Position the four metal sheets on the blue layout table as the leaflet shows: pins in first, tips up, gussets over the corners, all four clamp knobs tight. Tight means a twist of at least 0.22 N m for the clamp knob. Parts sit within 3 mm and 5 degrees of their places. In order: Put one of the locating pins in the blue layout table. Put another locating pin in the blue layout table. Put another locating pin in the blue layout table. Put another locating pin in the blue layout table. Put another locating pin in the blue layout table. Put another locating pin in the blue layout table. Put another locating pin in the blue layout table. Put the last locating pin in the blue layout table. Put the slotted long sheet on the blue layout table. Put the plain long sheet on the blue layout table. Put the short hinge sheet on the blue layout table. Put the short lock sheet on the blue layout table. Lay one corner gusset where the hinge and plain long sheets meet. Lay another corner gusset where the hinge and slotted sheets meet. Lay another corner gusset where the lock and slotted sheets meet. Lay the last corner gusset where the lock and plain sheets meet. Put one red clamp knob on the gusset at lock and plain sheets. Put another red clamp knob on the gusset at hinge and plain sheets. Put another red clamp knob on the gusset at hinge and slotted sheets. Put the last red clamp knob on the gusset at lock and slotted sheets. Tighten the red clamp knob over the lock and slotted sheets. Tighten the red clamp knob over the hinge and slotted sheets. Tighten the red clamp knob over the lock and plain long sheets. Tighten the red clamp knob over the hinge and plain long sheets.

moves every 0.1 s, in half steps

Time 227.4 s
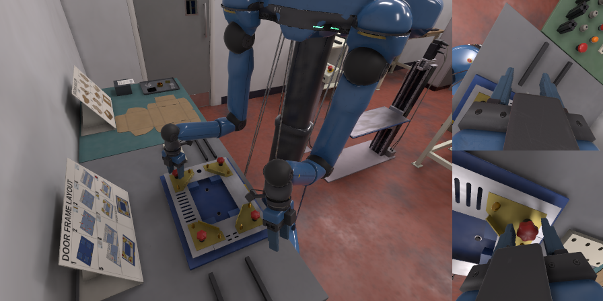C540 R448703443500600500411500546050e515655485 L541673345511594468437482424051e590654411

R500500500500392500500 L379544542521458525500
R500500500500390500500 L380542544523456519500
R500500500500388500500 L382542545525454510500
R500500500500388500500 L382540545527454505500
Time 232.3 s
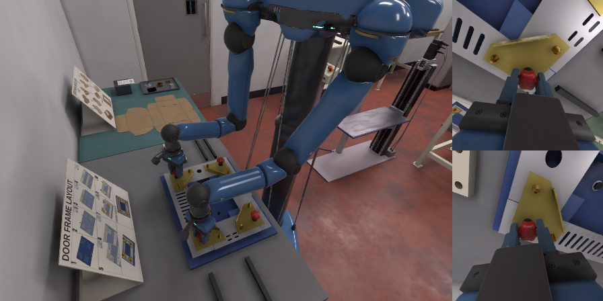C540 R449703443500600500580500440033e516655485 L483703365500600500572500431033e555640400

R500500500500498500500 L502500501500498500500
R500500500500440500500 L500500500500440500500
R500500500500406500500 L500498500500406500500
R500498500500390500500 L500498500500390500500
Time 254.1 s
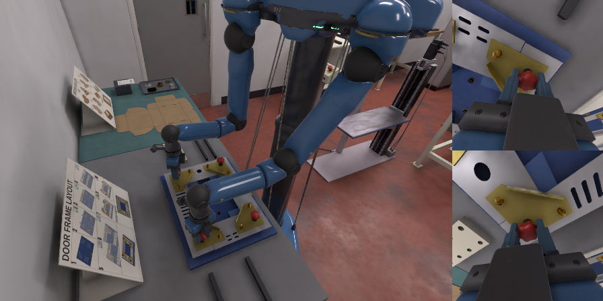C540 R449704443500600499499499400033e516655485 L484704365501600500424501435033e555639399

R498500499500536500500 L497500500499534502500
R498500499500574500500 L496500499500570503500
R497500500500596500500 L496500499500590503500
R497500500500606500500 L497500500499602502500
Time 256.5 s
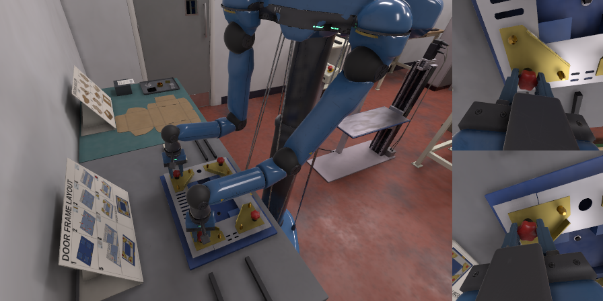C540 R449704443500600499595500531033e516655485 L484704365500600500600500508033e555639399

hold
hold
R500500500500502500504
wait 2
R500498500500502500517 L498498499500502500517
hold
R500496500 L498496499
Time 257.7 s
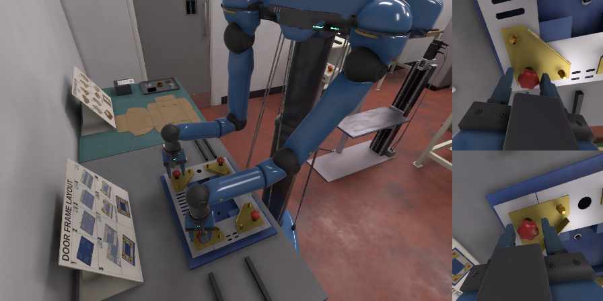C540 R449703443500600499595500530050e516655485 L483703365500600500600500506050e555639399

R501464498500498500500 L502466501500496500500
R510458498500484500500 L506458502500484500500
R521460497501466498500 L512460505500470500500
R534472497501446498500 L519472508500450500500
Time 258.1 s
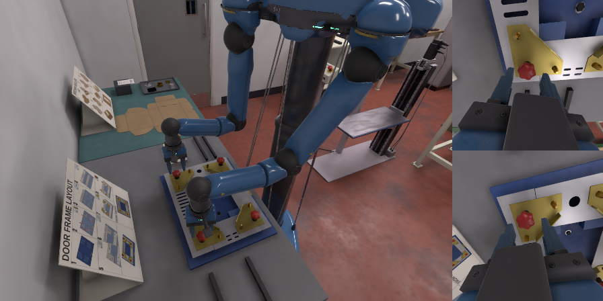C540 R451695442500600500591500542050e516655485 L484695365500600500598500519050e557640400

R545486496500428500500 L527486512500432500500
R552494494500418500500 L533494514500414500500
R553498492500414500500 L537498515500402500500
R553500492500410500500 L538500516500396500500
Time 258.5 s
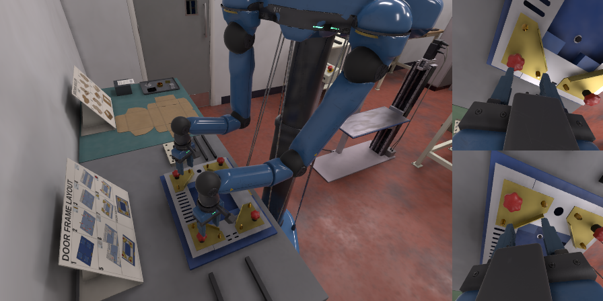C540 R462693441500600500550500586050e521655490 L491693368499600500568501573050e563645403

R552500494501410498500 L537500518500396500500
R551500495500412497500 L537500518500396500500
R549500497498412499500 L538500516501394498500
R547500500498410499500 L538500516501394498500
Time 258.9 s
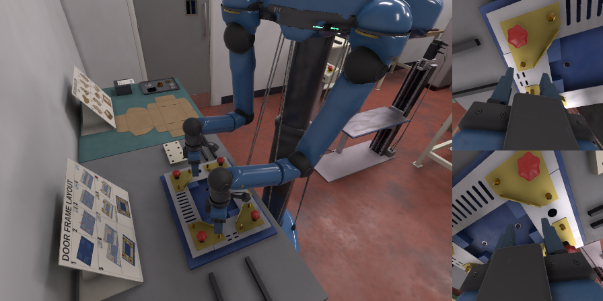C540 R473693440500600500484500599050e525653497 L500693372500600500493500600050e571649407

R544500503501410498500 L538500516500396500500
R541500503500412500500 L538500516500396500500
R539500506498412499500 L537500518500394500500
R536500509498410499500 L537500518500394500500
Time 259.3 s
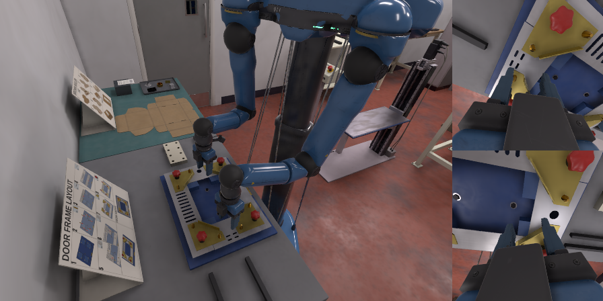C540 R482693441500600500424500565050e528652504 L508693376500600499423500564050e579652410

R534500513500408500500 L538500516500394500500
R534500515500404500500 L538500516502396501500
R533500520501396498500 L538500516502396501500
R530498523500392500500 L538500516500394500500
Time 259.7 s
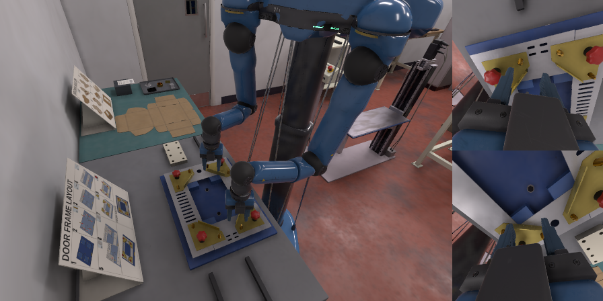C540 R490693444500600501400500496050e530649511 L517693380500600500401500488050e587654414

R525498526498392499500 L537500518500394500500
R523500532501392498500 L537502518500396500500
R519500534500390500500 L538502516500396500500
R515500538500390500500 L537500515500396500500
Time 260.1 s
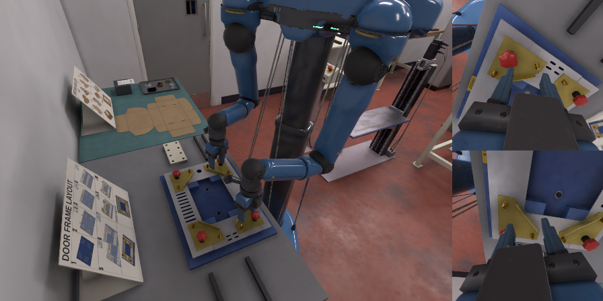C540 R495693451500600501437500423050e533645520 L525693384500600499440499420050e595655418

R514500540500392500500 L536500517500402500500
R512500541500392500500 L531500513502416501500
R509500539500396500500 L525502510502432501500
R509500533501410498500 L516504508500454500500
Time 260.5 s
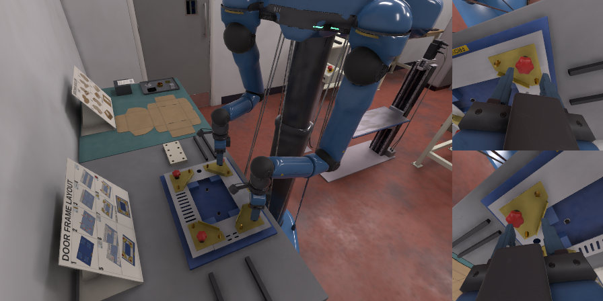C540 R498693460500600500514500401050e541639527 L532693387499600500501500400050e601655421

R508502528501426498500 L509508505500472500500
R505504519500448500500
R501506511500470500500
R501504506500486500500
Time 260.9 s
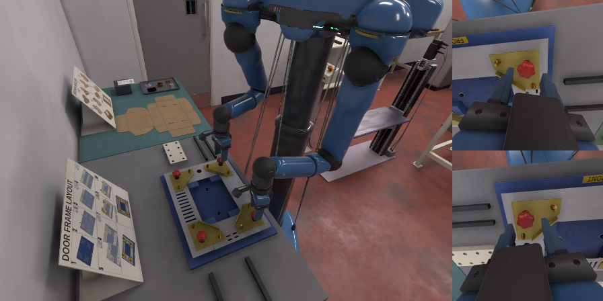C540 R499694464500600501553500415050e546636528 L533695387499600500514500401050e603655422

hold
R500500500
hold
R500502500 L500502500500498500500
R499518502500494500500 L502516501500492500500
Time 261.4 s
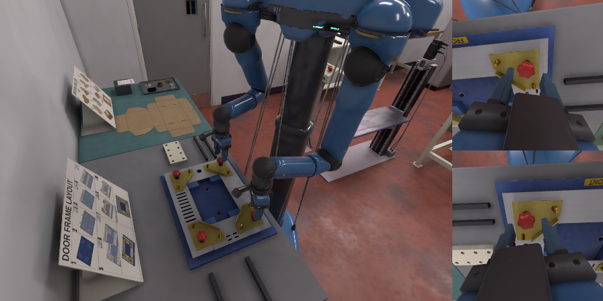C540 R499694465500600501554500416050e547636528 L533695387499600500514500401050e603655422

R500534503500488500500 L503532503501488498500
R501538506498488499500 L503538505500486497500
R499536504498494499477 L502534504500492500477
R500522503499528502500 L502520501500528500500
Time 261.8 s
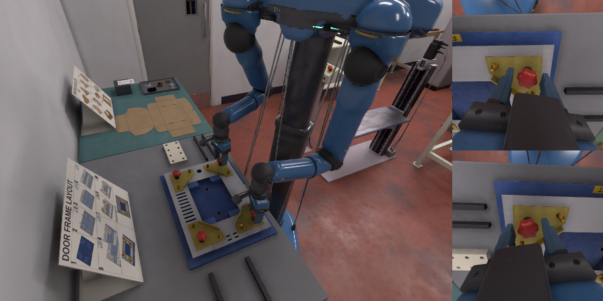C540 R499702465501600500560500420050e549636527 L534702388500600500522500402050e604655423

R500506500499568502500 L500506500500568500500
R500500500500596500500 L499500502500596500500
R498500499500610500500 L500500500500610500500
R497500500500614500500 L499500502500614500500
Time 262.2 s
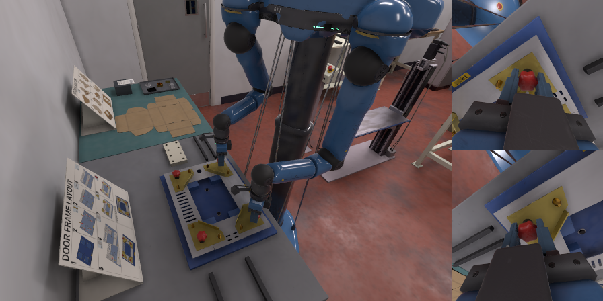C540 R499703465500600500498500400033e549636527 L534703388501600500457500410033e605655423

R499500502500614500500 L499500502500614500500
R499500502500614500500 L499500502501614498500
R499500502500616500500 L500500503501616498500
R499500502500616500500 L500500503501616498500
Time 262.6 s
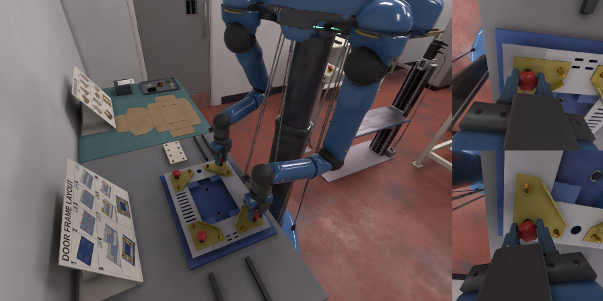C540 R499703465500600500421500439033e549636528 L534703388500600499403500477033e605655423

R499500502500614500500 L500500503501614498500
R499500502500614500500 L502500501501614498500
R499500502500616500500 L502500501501614498500
R499500502500616500500 L502500501501614498500
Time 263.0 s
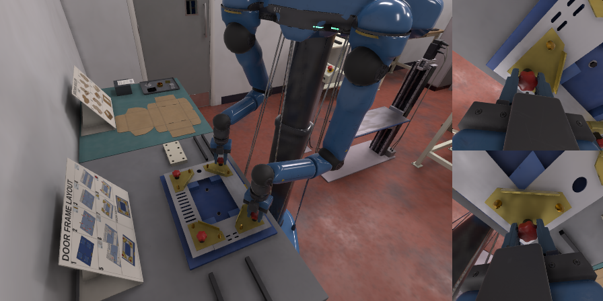C540 R499703465500600500403500522033e548636528 L534703388500600500420500560033e605655423

R500500503500614500500 L502500501501616498500
R500500503500614500500 L502500501500616497500
R500500503498616499500 L502500501500614497500
R502500501498616499500 L502500501501614498500
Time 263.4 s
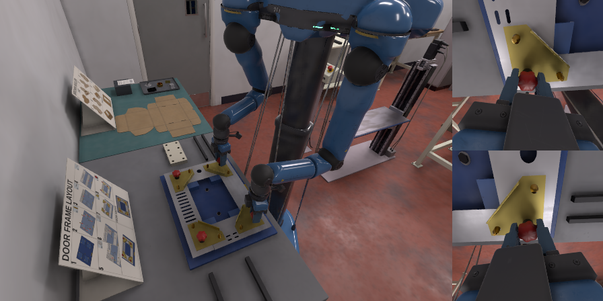C540 R499703465500600500456500590033e548636527 L533703388500600500496500600033e605655423

R502500501500614500500 L502500501500616500500
R502500501498614499500 L502500501500616500500
R500500500498616499500 L503500500500614500500
R500500500500614500500 L503500500500614500500
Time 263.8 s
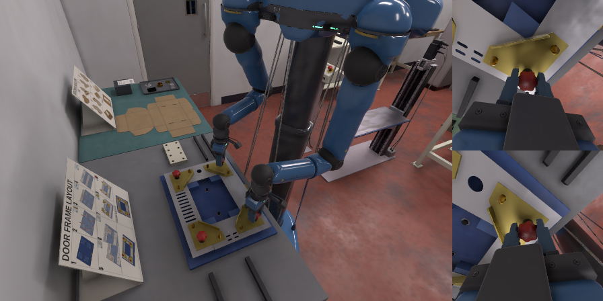C540 R499703465500600500541500591033e549636527 L534703388500600500575500566033e605655423

R500500500500614500500 L503500500500616500500
R500500500500616500500 L501500498500616500500
R500500500500616500500 L501500498500614500500
R500500500500614500500 L500500500500614500500
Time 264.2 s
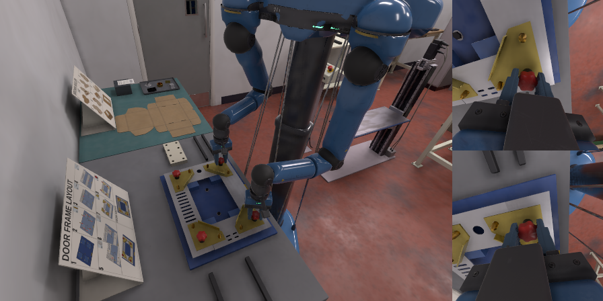C540 R499704466500600500597500526033e549636527 L534703388500600500599500484033e605655423

R500500500500610500514 L500500500500612500514
R500500500500590500513 L500500500500590500513
R500498500500558500500 L500500500500558500500
R500498500500498500500 L500500500500498500500
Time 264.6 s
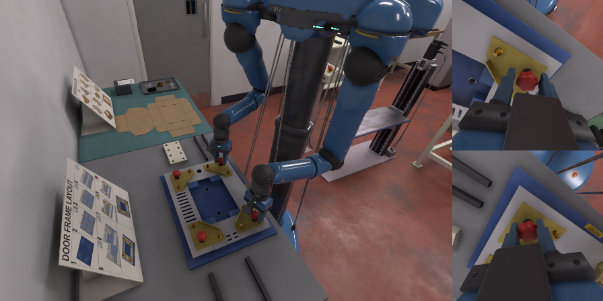C540 R499704466500600500592500461033e549636527 L534704388500600500568500426047e605655423

R500498500500440500500 L500498500500440500500
R500500500500406500500 L500498500500406500500
R500500500500390500500 L500500500500390500500
R500500500500386500500 L500500500500386500500
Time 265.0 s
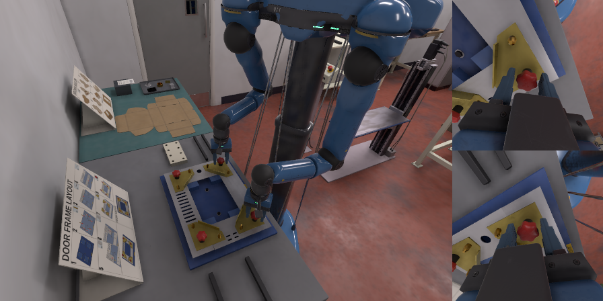C540 R499703466500600500597500523046e549636527 L534703388500600500598500481046e605655423

R500500500500386500500 L500500500498386499500
R500500500500386500500 L500500500498386499500
R500500500500384500500 L500500500500384500500
R500500500500384500500 L500498500500384500500
